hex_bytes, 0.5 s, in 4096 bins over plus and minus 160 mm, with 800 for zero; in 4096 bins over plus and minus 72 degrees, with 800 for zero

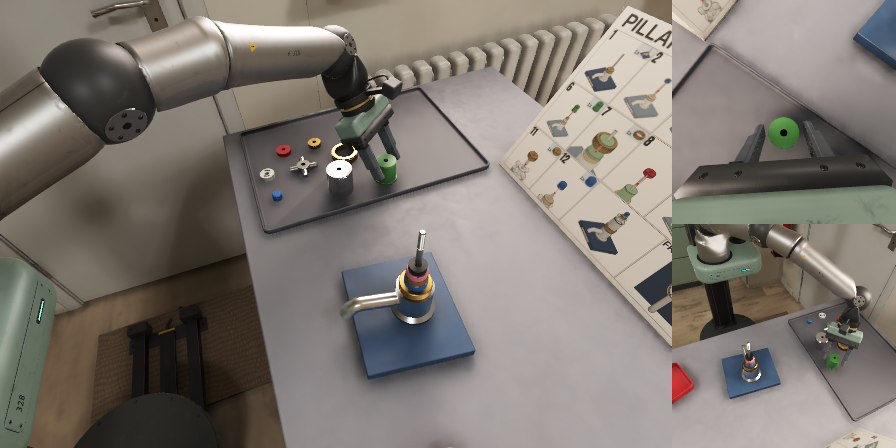R 53 491 558, 37 90 -24, -54 0 -84, 54. Base. Camera 530, -7 76 64, 100 9 0

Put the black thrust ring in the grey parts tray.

A108E455E800800800812800800800
